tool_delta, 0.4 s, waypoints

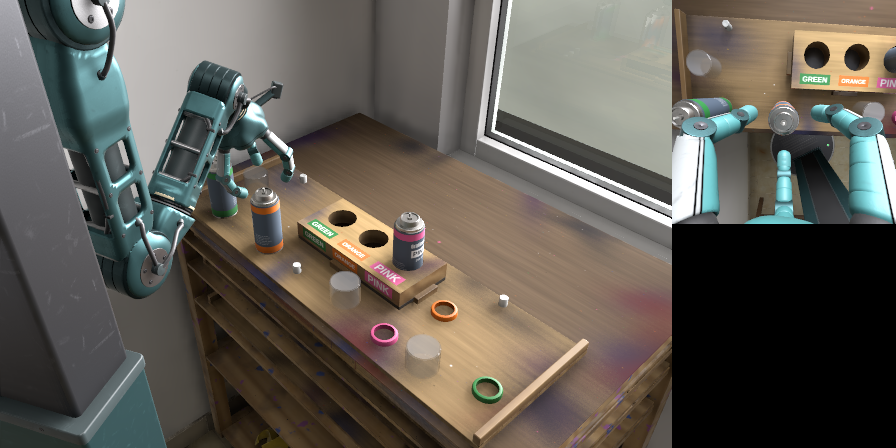R -144 599 968, 22 96 19, 25 13 -96, 72, tips 0 -44 153, 39 22 153, -38 22 153. Base. Camera 769, -1 59 81, 100 2 0

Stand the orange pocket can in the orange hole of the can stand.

R481509569500500500499i500500500m500500500 B500500500
